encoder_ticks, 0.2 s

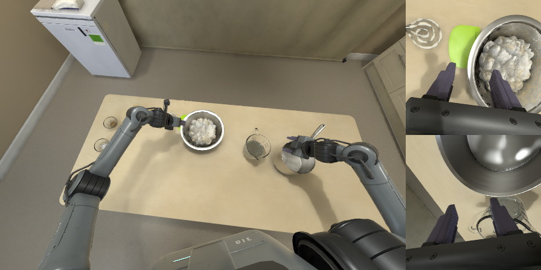R joints -46 48 39 124 -66 -33 22, 311 -495 940, 41 -6 -91, -77 51 -38, 55. L joints 50 21 -57 75 -62 -34 -93, 590 41 912, 30 -33 -89, -49 -86 15, 58. Torso joints 506. Base. Camera 214 -13 1613, 35 -9 -93, -24 -97 0
1529,2600,2495,3454,1299,1668,2301,55,2612,2283,1405,2904,1340,1660,994,58,506,0,0,2048

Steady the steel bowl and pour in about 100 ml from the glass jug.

1559,2665,2445,3443,1281,1672,2277,55,2612,2283,1405,2905,1340,1660,994,58,506,0,0,2048
